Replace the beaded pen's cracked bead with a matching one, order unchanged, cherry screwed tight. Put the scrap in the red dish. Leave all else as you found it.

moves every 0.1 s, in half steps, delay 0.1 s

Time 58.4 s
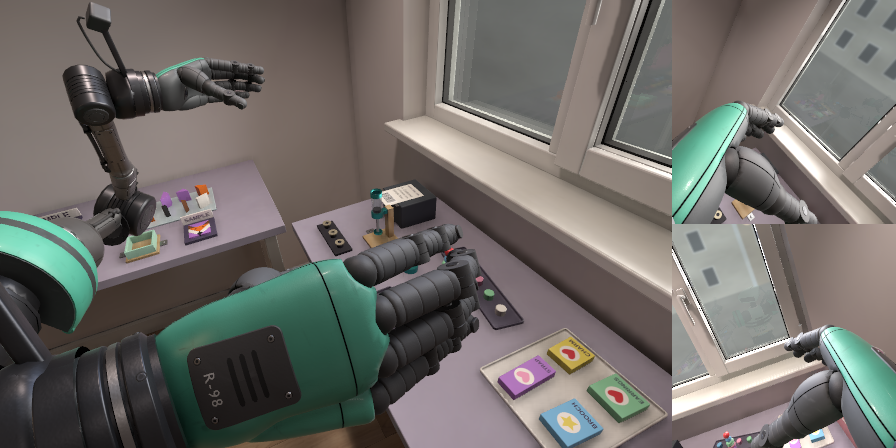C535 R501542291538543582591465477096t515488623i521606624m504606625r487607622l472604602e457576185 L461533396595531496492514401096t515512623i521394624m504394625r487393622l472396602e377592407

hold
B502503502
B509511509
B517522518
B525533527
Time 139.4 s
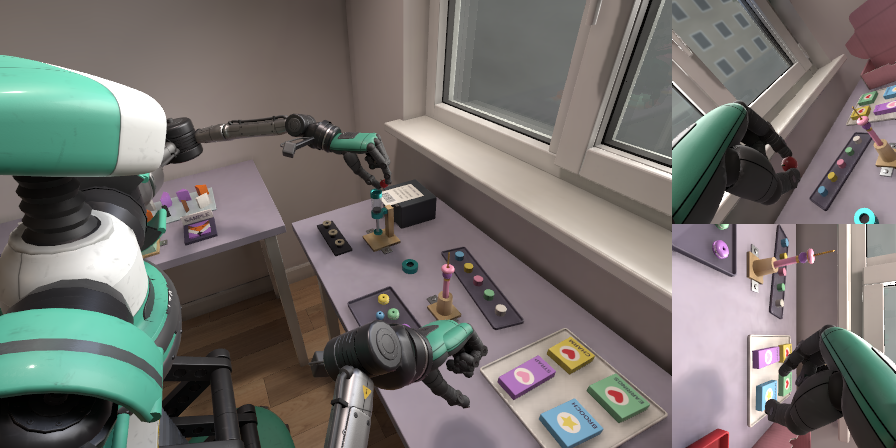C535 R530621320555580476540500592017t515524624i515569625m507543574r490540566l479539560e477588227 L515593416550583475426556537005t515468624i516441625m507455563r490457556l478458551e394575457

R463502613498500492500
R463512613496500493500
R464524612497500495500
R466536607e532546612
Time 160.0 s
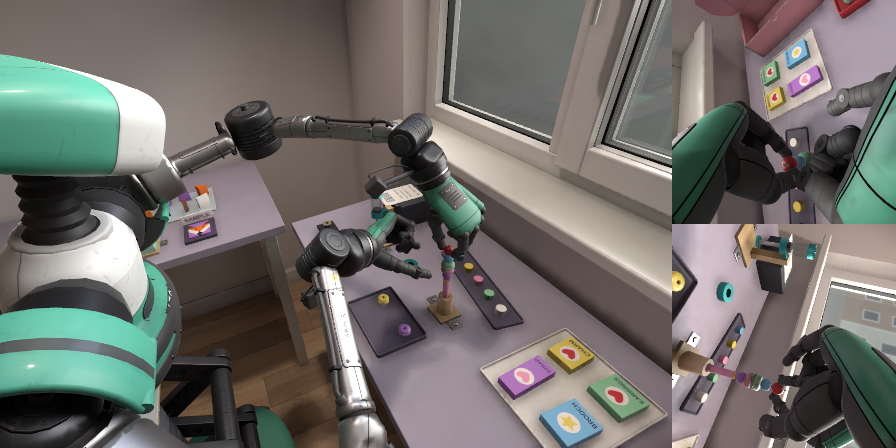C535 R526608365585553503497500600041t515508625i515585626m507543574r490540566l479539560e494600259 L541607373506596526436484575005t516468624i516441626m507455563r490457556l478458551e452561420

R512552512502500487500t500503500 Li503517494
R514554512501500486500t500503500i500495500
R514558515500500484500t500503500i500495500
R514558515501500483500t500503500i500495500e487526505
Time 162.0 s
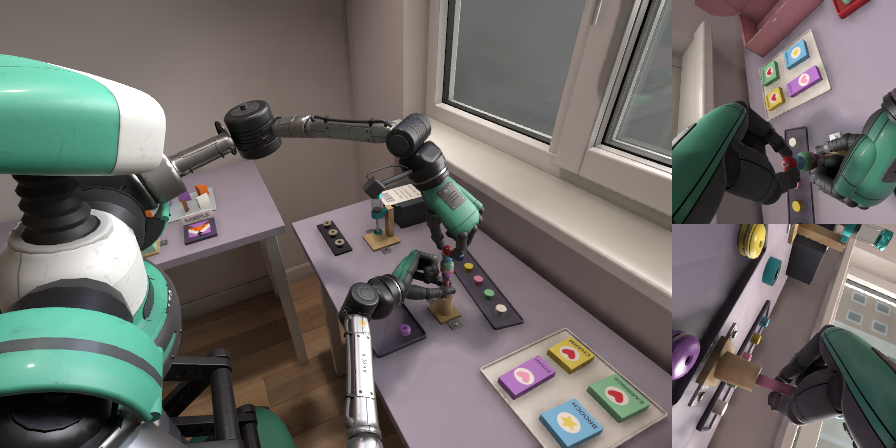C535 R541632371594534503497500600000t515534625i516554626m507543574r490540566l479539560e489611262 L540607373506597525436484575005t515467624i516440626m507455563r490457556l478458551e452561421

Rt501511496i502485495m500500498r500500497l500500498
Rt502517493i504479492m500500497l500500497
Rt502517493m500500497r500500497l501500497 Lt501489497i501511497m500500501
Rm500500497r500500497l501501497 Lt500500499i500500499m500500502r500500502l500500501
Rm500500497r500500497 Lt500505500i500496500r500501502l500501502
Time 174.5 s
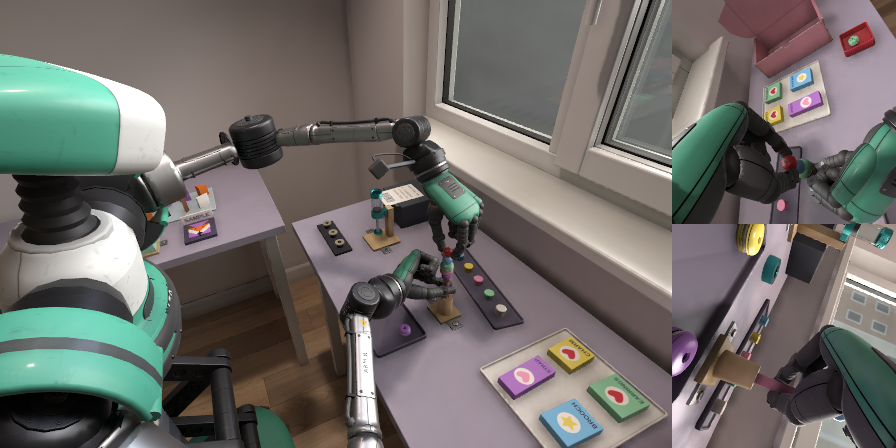C535 R542632371594534503497500600000t517535624i519552626m507545563r490543556l478542551e489611262 L541607372500600500436500577005t513468624i516440626m506456569r490459562l479460556e451568424

Lt500484496
Lt500484497i503515495
Lt502484497i502516495
Lt503484497
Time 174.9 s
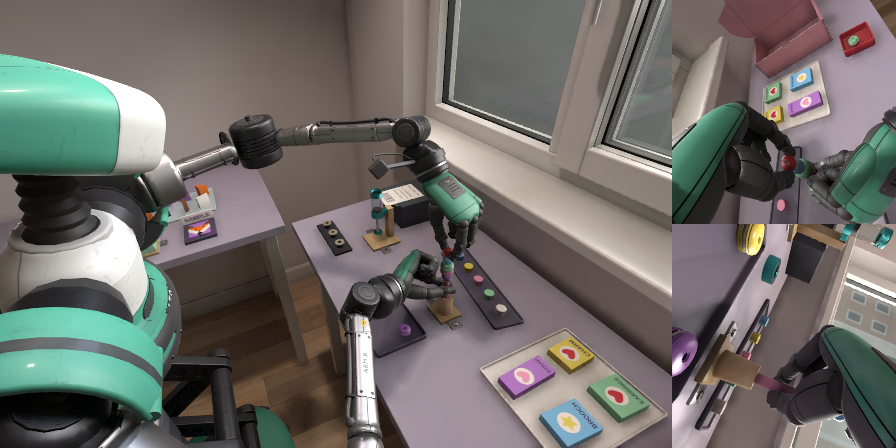C535 R542632371594534503497500600000t517535624i519551626m507545563r490543556l478542551e489611262 L541607372500600500436500577001t507464624i523442626m506456570r490459562l479460556e451568424

hold
Lt498500500i502501499
Lt497503500i504499499
Lt498504500i503498499
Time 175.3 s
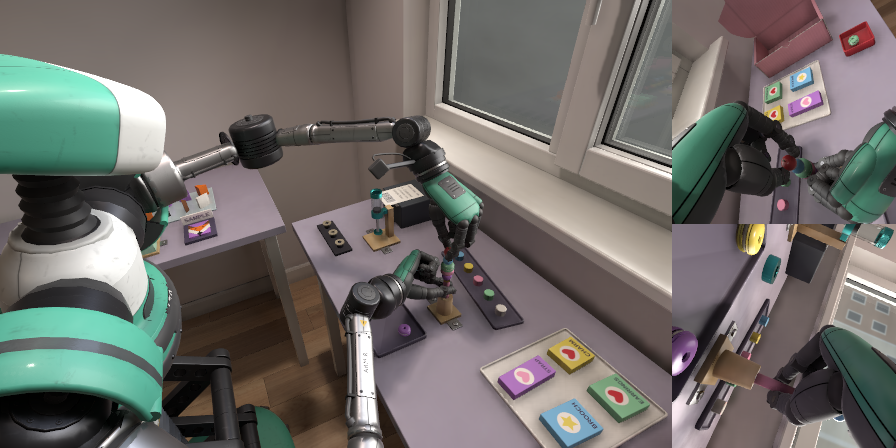C535 R542632371594534503497500600000t517535624i519551626m507545563r490543556l478542551e489611262 L541607372500600500436500577000t503463624i527443625m506456570r490459562l479460556e451568424

Lt502506500i498496500
Lt508507500i492494500
Lt513506500i488494500
Lt511503500i490498500
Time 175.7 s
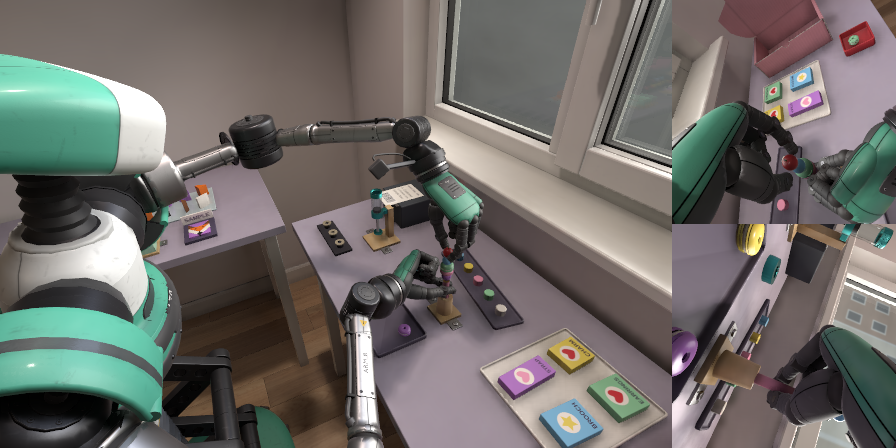C535 R542632371594534503497500600000t517535624i519551626m507545563r490543556l478542551e489611262 L541607372500600500436500577009t510470624i521437625m506456570r490459562l479460556e451568424

Lt506497499i495504499
Lt503489498i500512498
Rt504519493 Lt501485497i502515497
Lt498486497i502515496
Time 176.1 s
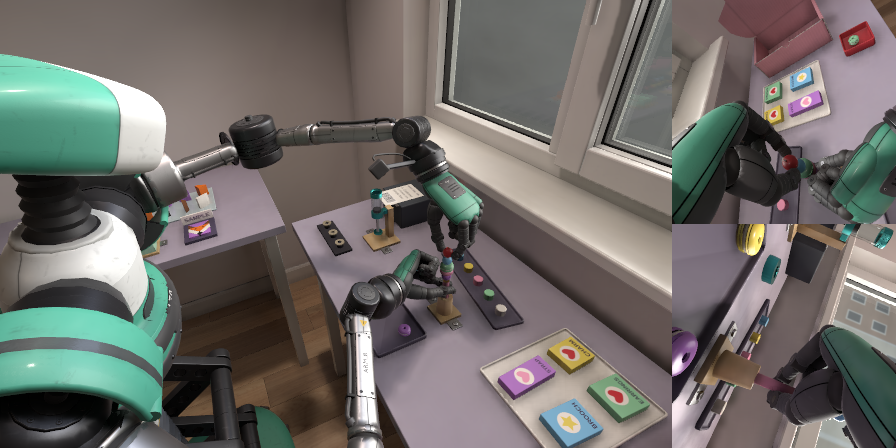C535 R542632371594534503497500600000t517535624i519551626m507545563r490543556l478542551e489611262 L541607372500600500436500577005t516468624i516440626m506456570r490459562l479460556e451568424

hold
Lt498486496i503515495
Li504515495
Lt499485496
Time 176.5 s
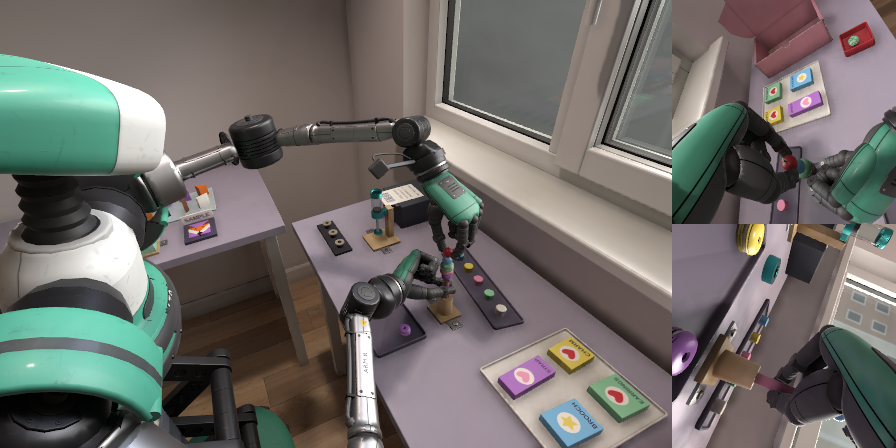C535 R542632371594534503497500600000t518535624i519552626m507545563r490543556l478542551e489611262 L541607372500600500436500577004t513467624i516440626m506456570r490459562l479460556e451568424

Lt499484497i503516495
Lt501484497i502516495
Lt502484497
Li500515495
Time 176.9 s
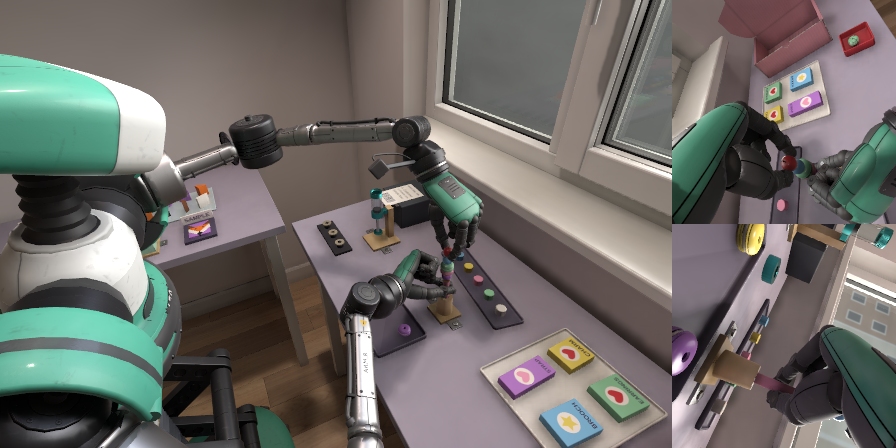C535 R542632371594534503497500600000t518535624i519552626m507545563r490543556l478542551e489611262 L541607372500600500436500577000t506463624i523443626m506456570r490459562l479460556e451568424

Lt498499500i503503499
Lt497502500i504500499
Lt497503500i504499499
Lt500504500i500497500
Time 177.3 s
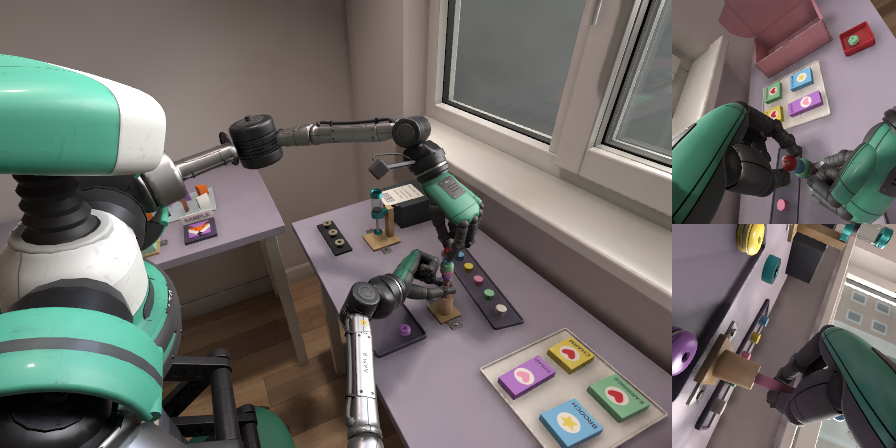C535 R542632371594534503497500600000t518535624i519551626m507545563r490543556l478542551e489611262 L541607372500600500436500577000t503463624i527443626m506456570r490459562l479460556e451568424

Lt506507500i495494500
Lt511507500i489494500
Lt513505500i489496500
Lt509499500i493501500
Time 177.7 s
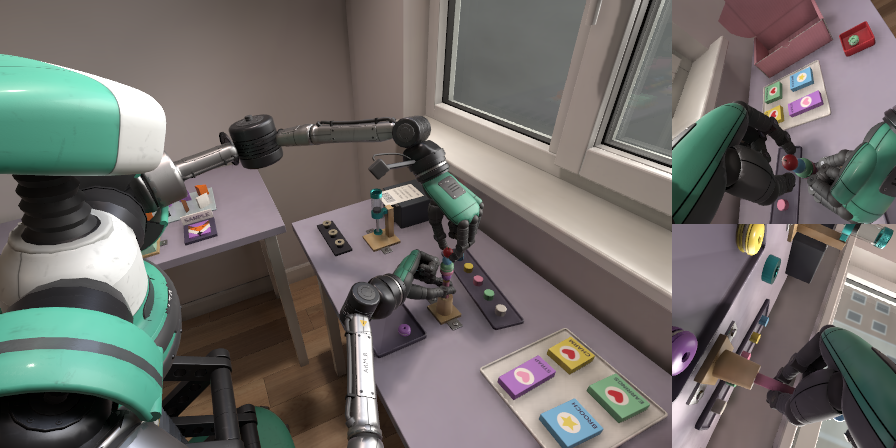C535 R542632371594534503497500600000t518535624i519551626m507545563r490543556l478542551e489611262 L541607372500600500436500577010t512471624i518437625m506456570r490459562l479460556e451568424

Lt504492498i498508498
Lt501485497i501515497
Lt497486497i502516496
hold
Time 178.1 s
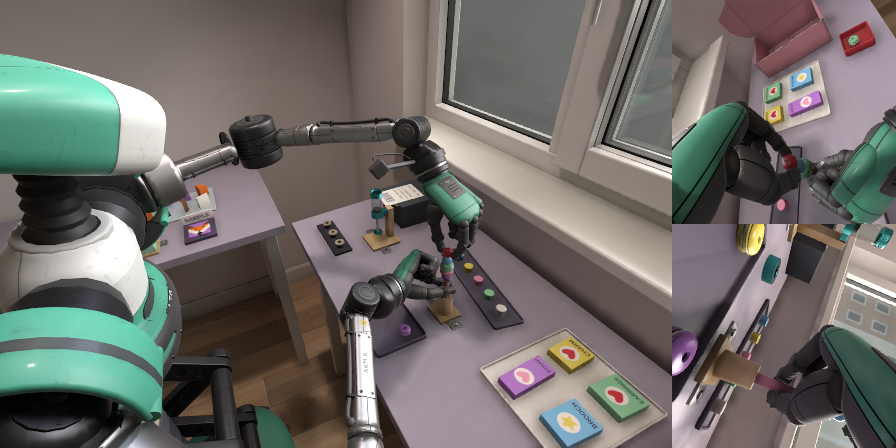C535 R542632371594534503497500600000t518535624i519551626m507545563r490543556l478542551e489611262 L541607372500600500436500577005t515467624i515440626m506456570r490459562l479460556e451568424

Lt498486496
Li503515495
Lt499485496i504515495
Lt500484496i505515495
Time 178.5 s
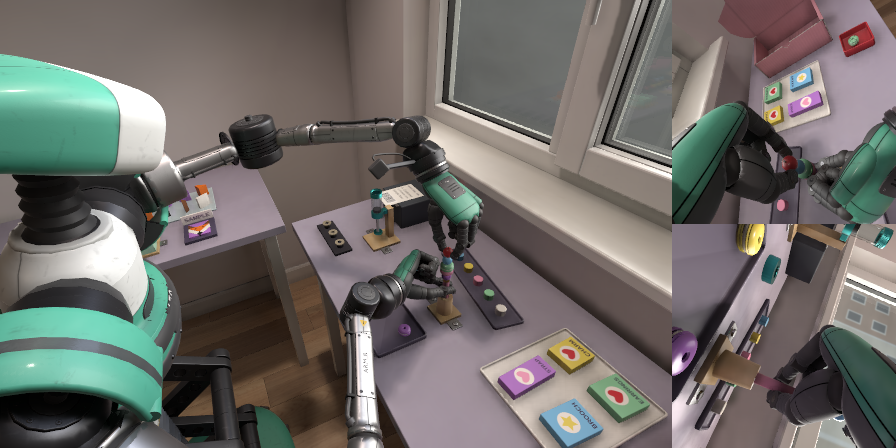C535 R542632371594534503497500600000t518535624i519552626m507545563r490543556l478542551e489611262 L541607372500600500436500577004t511467624i517440626m506456570r490459562l479460556e451568424

Lt500484497
Lt502484497i501516495
hold
Lt498498500i502504499
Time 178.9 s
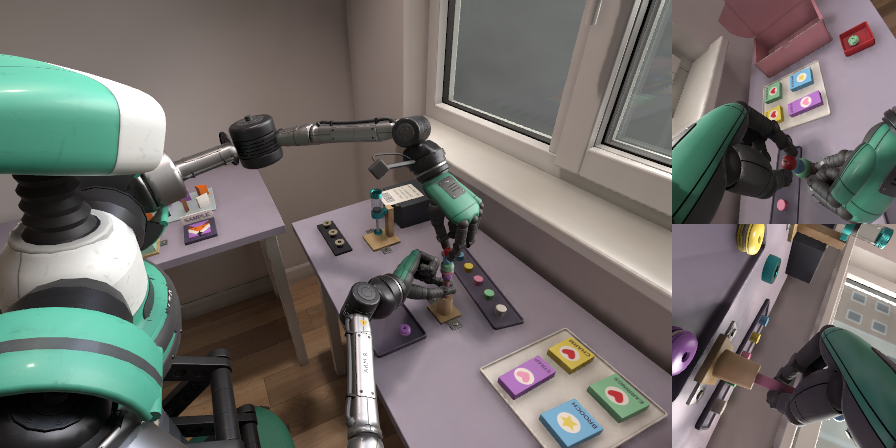C535 R542632371594534503497500600000t518535624i519552626m507545563r490543556l478542551e489611262 L541607372500600500436500577000t505463624i524442626m506456570r490459562l479460556e451568424

Lt498501500i504502499
Lt497502500i505500499
Lt498503500i502498499
Lt503505500i497495500
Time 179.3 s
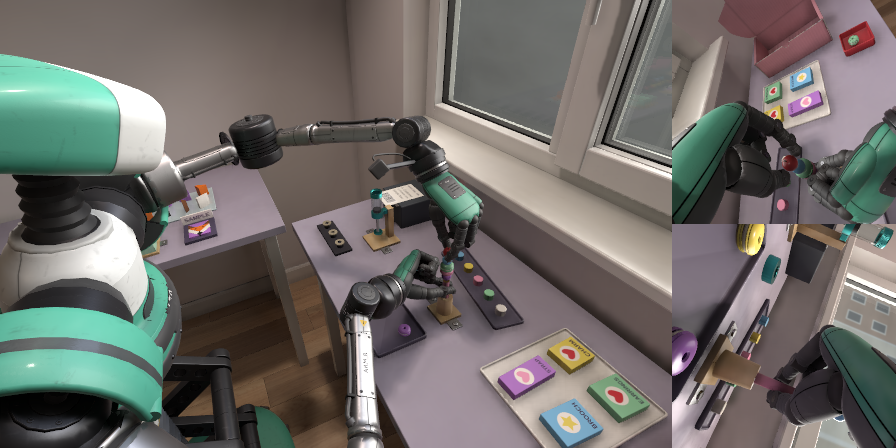C535 R542632371594534503497500600000t518535624i519551626m507545563r490543556l478542551e489611262 L541607372500600500436500577000t502465624i528443625m506456570r490459562l479460556e451568424

Lt509507500i491494500
Lt513506500i488495500
Lt510502500i491499500
Lt506495499i496505499
